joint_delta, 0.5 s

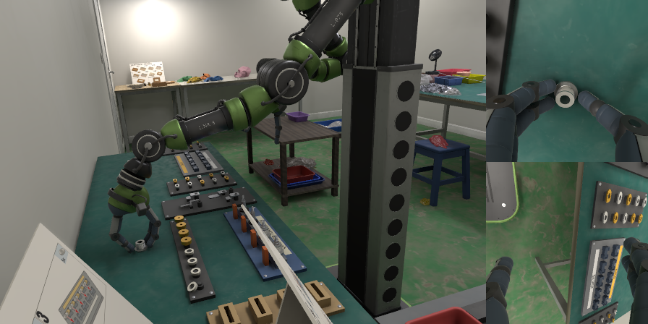R joints -8 -46 143 0 -109 0, 225 -201 122, 47 6 -88, 87 12 47, 126, tips 0 -75 146, 12 74 147, -12 74 147. L joints -3 36 41 -15 -42 -156, 711 200 11, -5 -1 -100, 97 22 -5, 26, tips 0 22 146, 12 -21 147, -12 -22 146. Torso joints 702. Base. Camera 706 1006 450, -30 -90 -31, -94 33 -6

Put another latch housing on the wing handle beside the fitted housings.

Ri500500500m500500500 L500500500500500500474t500490500i500508500m500510500 B500500500
